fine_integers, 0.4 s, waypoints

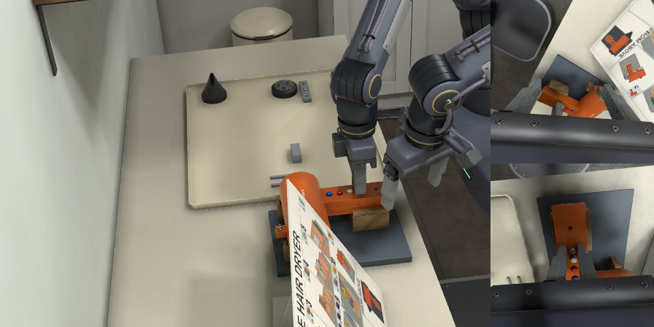R 399 101 864, -1 0 -100, -1 100 0, 16. L 344 278 977, 10 -18 -98, 88 47 0, 90. Base. Camera 617 1322 1810, -1 -81 -58, -99 7 -9
39872,10139,86413,105,-31297,-32,1571,34401,27777,97723,15178,25421,-1618,8956,0,0,0

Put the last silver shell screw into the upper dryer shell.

39952,10006,86820,104,-31296,-43,1571,34410,27773,97717,15181,25424,-1609,8956,-1,-4,0
